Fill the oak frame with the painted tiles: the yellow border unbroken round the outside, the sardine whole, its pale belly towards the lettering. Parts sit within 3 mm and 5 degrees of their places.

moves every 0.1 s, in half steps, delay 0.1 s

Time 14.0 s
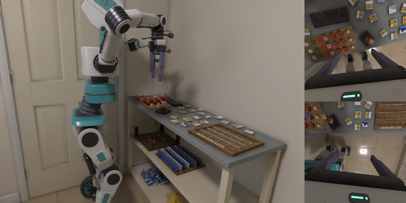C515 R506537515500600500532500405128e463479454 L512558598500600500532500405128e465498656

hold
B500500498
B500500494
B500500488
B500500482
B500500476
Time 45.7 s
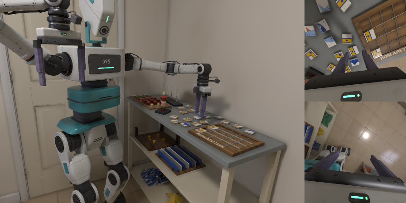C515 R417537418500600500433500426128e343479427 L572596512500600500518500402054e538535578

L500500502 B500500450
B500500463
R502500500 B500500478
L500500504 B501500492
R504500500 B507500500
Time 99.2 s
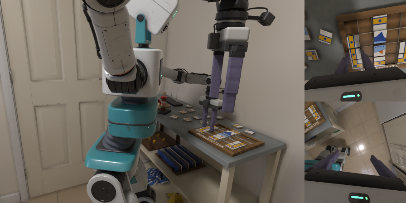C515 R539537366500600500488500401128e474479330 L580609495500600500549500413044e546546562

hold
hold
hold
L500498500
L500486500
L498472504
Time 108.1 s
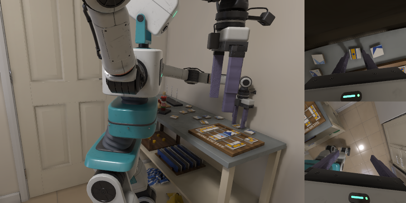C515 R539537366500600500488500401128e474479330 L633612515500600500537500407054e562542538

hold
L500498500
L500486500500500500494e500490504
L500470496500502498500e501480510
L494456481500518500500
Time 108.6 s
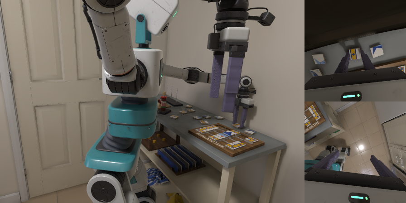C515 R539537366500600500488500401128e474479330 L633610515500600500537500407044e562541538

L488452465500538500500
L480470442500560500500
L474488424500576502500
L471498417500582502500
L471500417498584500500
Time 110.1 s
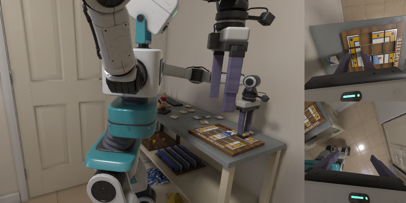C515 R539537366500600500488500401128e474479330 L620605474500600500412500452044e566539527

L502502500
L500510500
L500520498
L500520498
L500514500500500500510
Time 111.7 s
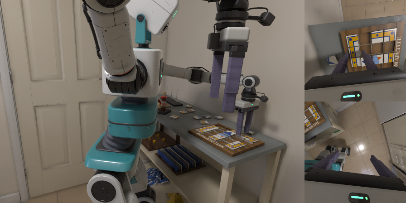C515 R539537366500600500488500401128e474479330 L616604475500600500412500452054e564540532

L434496519500500502507
L449502513500500502500
L471504509
L486504505
hold
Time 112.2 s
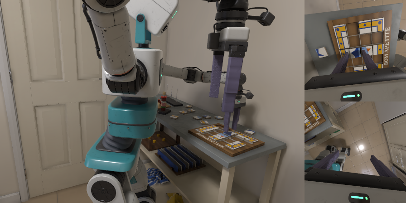C515 R539537366500600500488500401128e474479330 L603603479501600500412500452061e561542541

hold
hold
hold
hold
L500512498
L500522498
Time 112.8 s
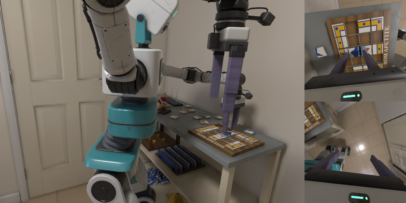C515 R539537366500600500488500401128e474479330 L603604479500600500412500452061e561542541

L500520500
L502512500
L500508500
L500504500
L500502500
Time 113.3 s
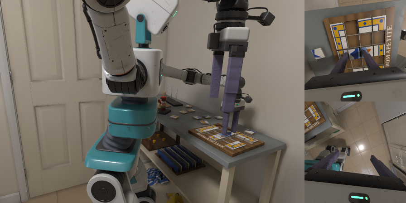C515 R539537366500600500488500401128e474479330 L603608479500600500412500452061e560544541

L500500500500500500484
L500500500
hold
hold
hold
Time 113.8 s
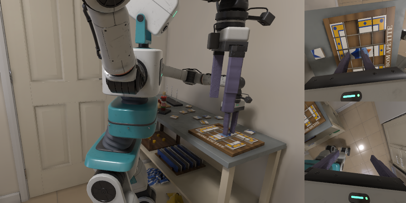C515 R539537366500600500488500401128e474479330 L603608479500600500412500452045e560544541

hold
L500500500500500500509
hold
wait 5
L500492500
L500484500
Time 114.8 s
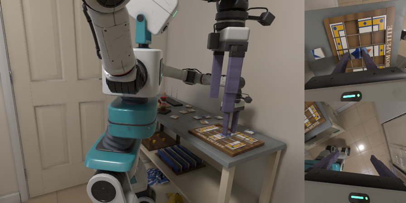C515 R539537366500600500488500401128e474479330 L603608479500600500412500452054e560544541

L500480500
L500480500
L500486500
Le502492500
hold
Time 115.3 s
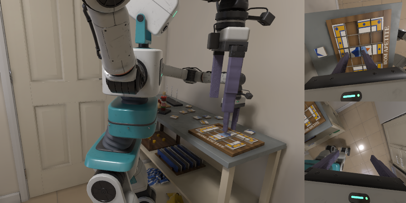C515 R539537366500600500488500401128e474479330 L603603479500600500412500452054e561542541

hold
L496496521
L491490547500502500500
L484492574500504500500
L480498595500506500500
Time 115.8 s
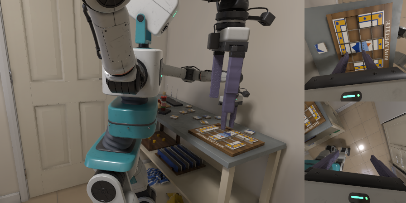C515 R539537366500600500488500401128e474479330 L602602486500600500412500453054e559541545

L477500609500506500500
L474500615500506500500
L474500619500506502500e430480580
L475500621500506502500
L474500619500508500500
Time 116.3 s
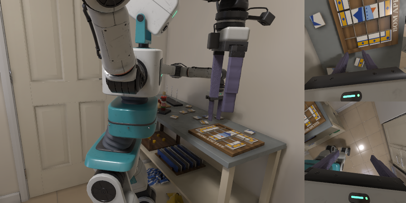C515 R539537366500600500488500401128e474479330 L594602517500600499409500458054e542538568

L474500619500508500500
L474500619502506502500
L476500619502506502500
L474500619500506500500
L475500621500506500500
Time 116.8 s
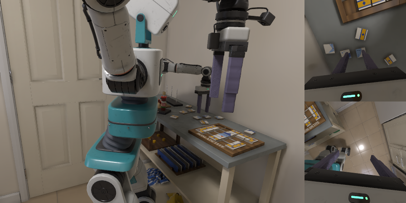C515 R539537366500600500488500401128e474479330 L586602554500600499406500465054e517531584

L475500621502506500500
L476502615502506500500
L478516599502506500500
L484528576500504500500
L489526549500502500500
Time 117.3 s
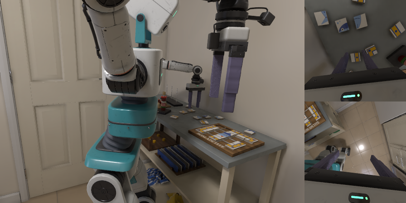C515 R539537366500600500488500401128e474479330 L580604581500600500405500469054e506527587

L495516529502502500500
L497508512
hold
hold
hold
hold
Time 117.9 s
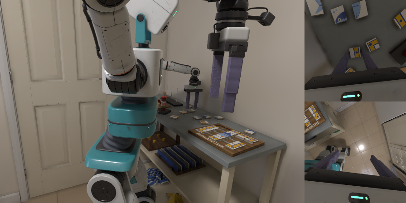C515 R539537366500600500488500401128e474479330 L578608587500600500404500470054e504527587

hold
L502500500
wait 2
L500500498
hold
L500502500
L500510500
L500520500
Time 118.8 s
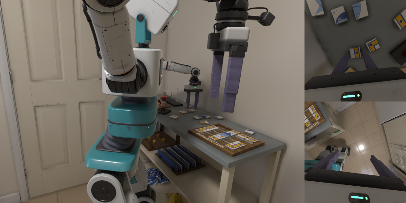C515 R539537366500600500488500401128e474479330 L579608587500600500404500470054e505527587

L500520500
L500516500500500500486
hold
hold
hold
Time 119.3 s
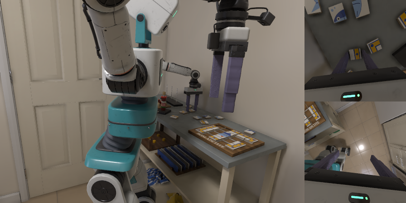C515 R539537366500600500488500401128e474479330 L579612587500600500404500470054e505528587

L498500500
hold
L500498500
L500486500500500500494
L502470496
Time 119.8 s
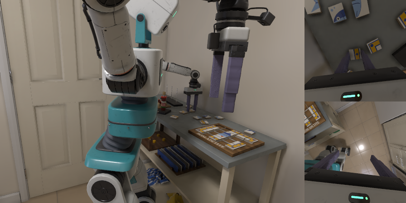C515 R539537366500600500488500401128e474479330 L579612587500600500404500470044e505527587

L500460478
L497456454500498500500
L496470420500494502500
L495486394498494502500
L496496384498494500500
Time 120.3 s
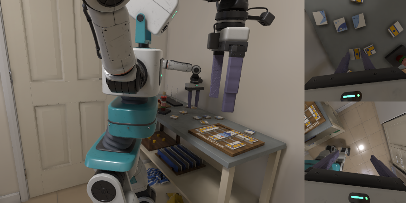C515 R539537366500600500488500401128e474479330 L578602576500600500405500468044e504526587

L496500382498494500500
L496500382498494500500
L496500382500494502500e555518484
L496500384500494500500e562516477
L496500384498494500500
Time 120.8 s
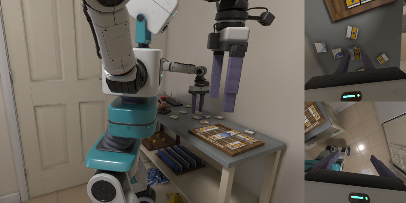C515 R539537366500600500488500401128e474479330 L577602543500600500407500463044e515531584

L494500382498492500500
L496500382498492500500
L496500382498494500500
L496500382498494500500
L496500384500494500500e580518423
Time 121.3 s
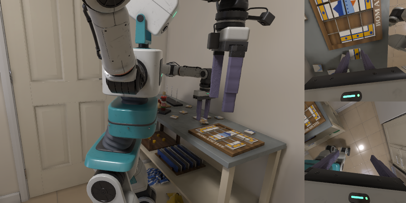C515 R539537366500600500488500401128e474479330 L576602510500600500410500457044e536538573

L494500386500494500500e574514420
L495506400498494500500e557514428
L496510420498496500500
L498512448498496500500
L499514472
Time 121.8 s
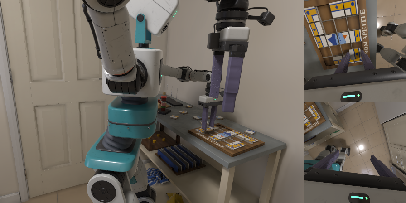C515 R539537366500600500488500401128e474479330 L576603481500600500412500452044e554542553

L499508488
hold
hold
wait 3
L500500502
hold
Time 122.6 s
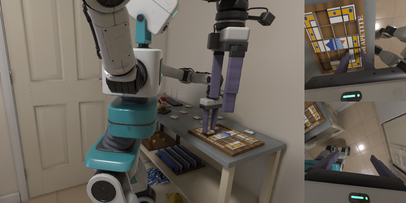C515 R539537366500600500488500401128e474479330 L575605478500600500413500452044e555544550

hold
hold
L500512500
L500522498
L500520498
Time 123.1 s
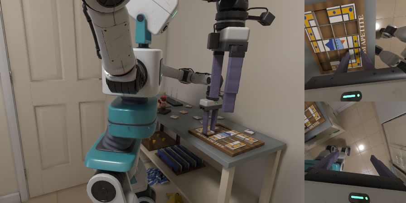C515 R539537366500600500488500401128e474479330 L575607478500600500413500451044e555544550

L500514500500500500510
hold
hold
L500500500
hold
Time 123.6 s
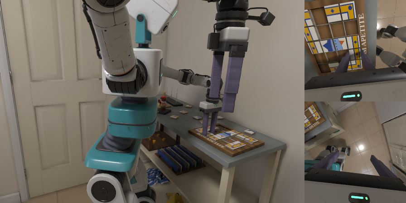C515 R539537366500600500488500401128e474479330 L575609478500600500413500451054e555546550

hold
L500498500
L500486500
L500472504
L497466526
L494470555500498500500
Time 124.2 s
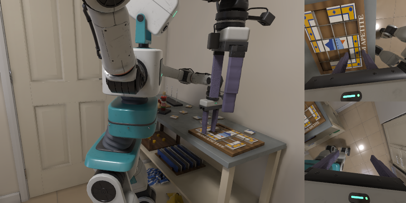C515 R539537366500600500488500401128e474479330 L575605479500600500413500452054e555544550

L489484586500496500500
L486494610500494500500
L485500620500494500500
L485500620
L485500620502496502500
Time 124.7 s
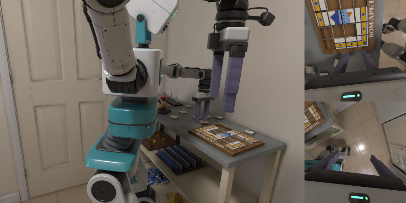C515 R539537366500600500488500401128e474479330 L572602506501600499415500448054e539539571

L485500620502494502500
L485502620500494500500
L485500620500494500500
L485500620502494500500
L487500620502494500500
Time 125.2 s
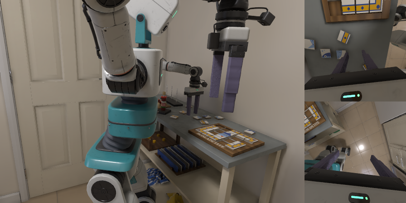C515 R539537366500600500488500401128e474479330 L566602543500600499418500443054e505527587

L487500620
L486502618502496500500e438480507
L486516600502496500500
L490528575502496500500
L493526551
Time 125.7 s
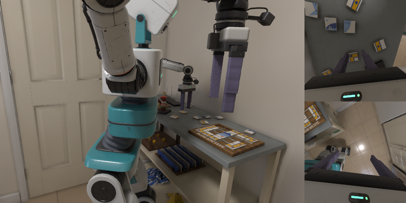C515 R539537366500600500488500401128e474479330 L562604570500600499420500440054e492522588

L497516528
L497508512
hold
hold
hold
hold
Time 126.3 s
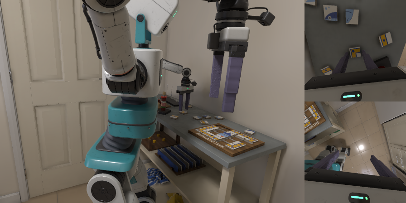C515 R539537366500600500488500401128e474479330 L562608576500600500420500440054e490521588

L502510500
L502520498
L500520498498498500500
L500516500500498500486
L500508500500500500500
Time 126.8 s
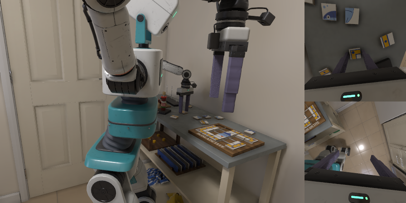C515 R539537366500600500488500401128e474479330 L562611576500600500421500439054e491521588

hold
hold
hold
hold
L500498500
L500486500500500500494
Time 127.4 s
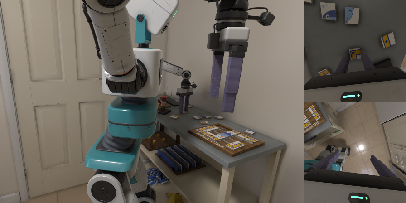C515 R539537366500600500488500401128e474479330 L562612576500600500421500439044e491521588

L502470498500498500500
L510460481500488500500
L524458459500478500500
L537470434500462500500
L549486412500448500500
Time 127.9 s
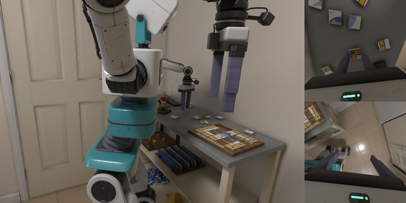C515 R539537366500600500488500401128e474479330 L564604571500600500426500432044e492522588

L554496402500444502500
L556500400500442500500
L558500401498440498500
L556500402498440500500
L556500400500442500500e594524456
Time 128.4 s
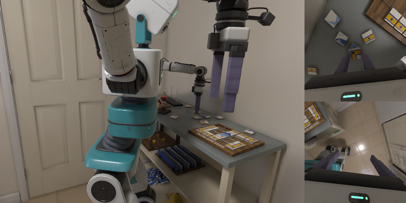C515 R539537366500600500488500401128e474479330 L580602545500600500471500404044e516531584

L556500400500442500500e591518448
L556498402500440498500e588522438
L552502404500442498500
L545506415498450498500
L539510432498460498500
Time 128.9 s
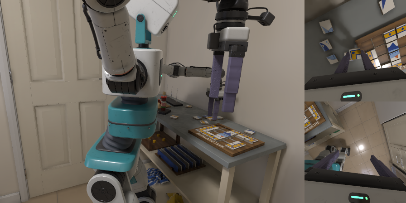C515 R539537366500600500488500401128e474479330 L595602518500600501527501404044e541538569

L525512455500472498500
L514512476500484498500
L505508491
hold
hold
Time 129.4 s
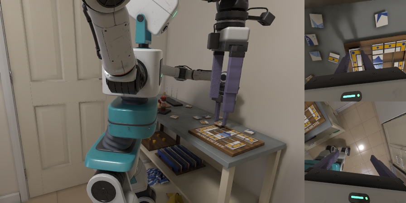C515 R539537366500600500488500401128e474479330 L602605506500600500548500413044e549541560

hold
L500512500
L500522502
L500522502
L502514502500500500510
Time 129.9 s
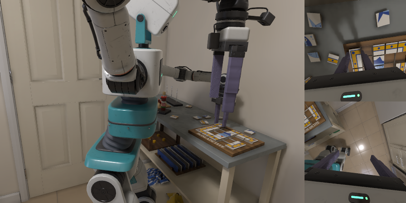C515 R539537366500600500488500401128e474479330 L602608507500600500548500412044e549542560

L500508500
hold
hold
L500496500
L500484500
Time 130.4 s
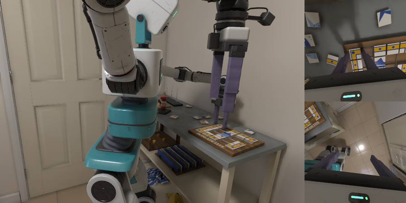C515 R539537366500600500488500401128e474479330 L602609507500600500548500412054e548543560

L500472504
L497468524500496500500
L491470551500494500500
L485482582500490500500
L479494607500486500500e440478561
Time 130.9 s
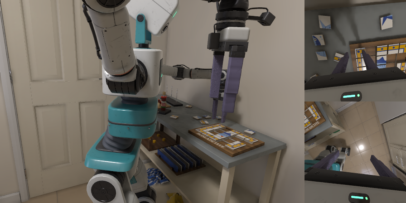C515 R539537366500600500488500401128e474479330 L600602515501600500551499414054e546540564

L478500615500486500500
L478500617500486502500
L478500617500486502500
L478500615500486500500
L478500617500486500500
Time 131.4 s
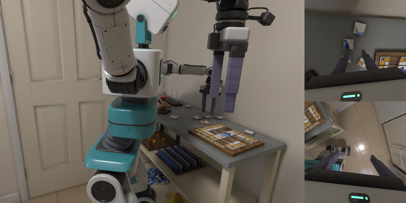C515 R539537366500600500488500401128e474479330 L593602550500600499564499423054e524534581

L478500617500486500500
L478500615502484500500
L480500615502484500500
L478500617500486502500
L478500617500486502500
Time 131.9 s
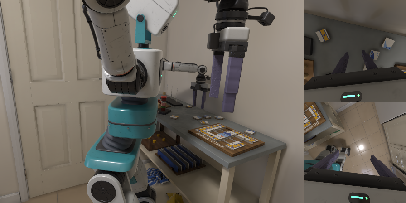C515 R539537366500600500488500401128e474479330 L587602580500600499573499432054e513530585

L478502615502486500500
L480504613502486500500
L482514596502488500500
L487528572502492500500
L491526547502494500500
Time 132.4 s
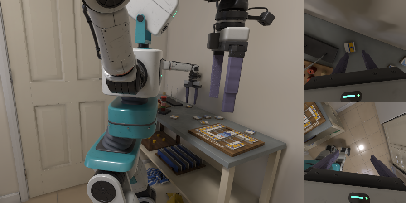C515 R539537366500600500488500401128e474479330 L581604609500600499581500441054e510529586

L495516529502496500500
L497508512
hold
hold
hold
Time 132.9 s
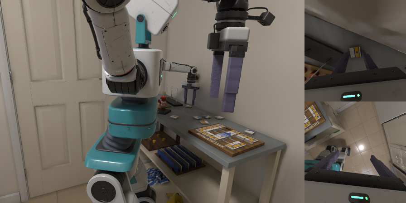C515 R539537366500600500488500401128e474479330 L580607614500600500582500443054e511531586

L502512500
L502522502
L502520500
L500514500500500500486
L500508500
